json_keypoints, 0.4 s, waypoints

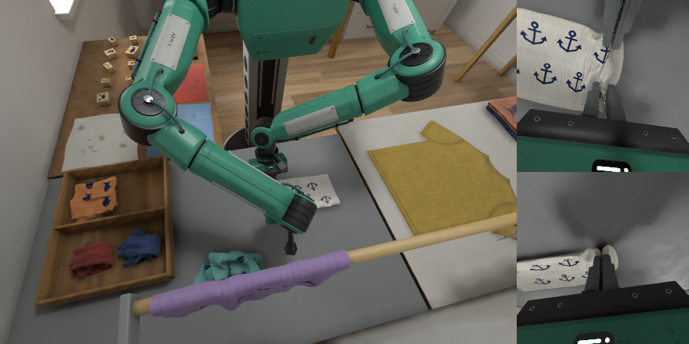R 564 -137 27, -42 0 -91, 0 -100 0, 2. L 487 -138 16, 42 3 -91, 2 -100 -3, 11. Base. Camera 826 -283 719, -50 15 -85, 24 97 3
{"right": {"points": [614.8, -136.9, 135.7, 563.9, -126.2, 27.0, 563.8, -148.3, 27.1]}, "left": {"points": [437.3, -142.6, 125.5, 487.6, -154.0, 16.0, 486.9, -122.8, 16.9]}, "base": [0.0, 0.0, 0.000]}

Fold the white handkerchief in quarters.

{"right": {"points": [614.8, -137.2, 135.6, 564.1, -125.9, 26.8, 564.0, -149.0, 26.9]}, "left": {"points": [437.7, -137.8, 122.6, 487.9, -147.8, 13.1, 487.2, -119.6, 13.9]}}
